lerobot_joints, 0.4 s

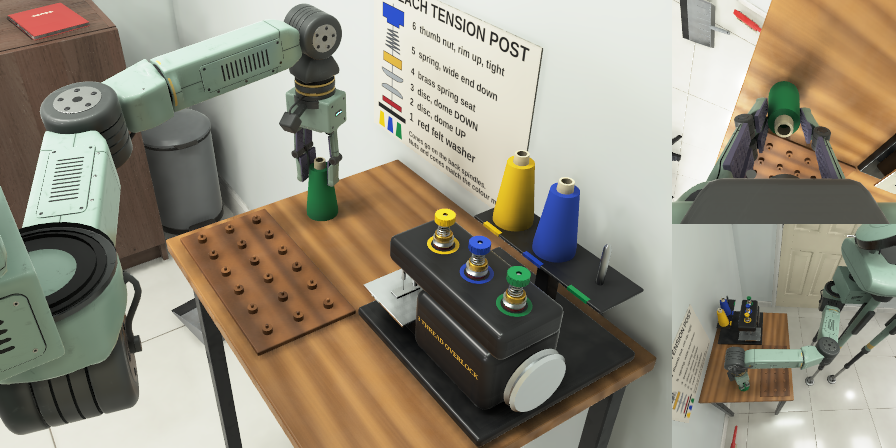R joints -76 97 87 73 84 94 156, 705 386 79, 0 0 -100, 44 -90 0, 40. Torso joints 579. Base. Camera 220 -506 715, 40 70 -59, 85 -52 -3
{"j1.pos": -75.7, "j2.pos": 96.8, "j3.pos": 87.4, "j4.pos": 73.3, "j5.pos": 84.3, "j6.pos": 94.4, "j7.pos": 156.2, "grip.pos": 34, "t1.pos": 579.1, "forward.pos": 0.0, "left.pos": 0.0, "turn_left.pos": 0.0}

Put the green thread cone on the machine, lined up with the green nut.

{"j1.pos": -75.3, "j2.pos": 98.6, "j3.pos": 86.1, "j4.pos": 72.5, "j5.pos": 83.0, "j6.pos": 96.2, "j7.pos": 157.5, "grip.pos": 27, "t1.pos": 579.1, "forward.pos": 0.0, "left.pos": 0.1, "turn_left.pos": 0.0}
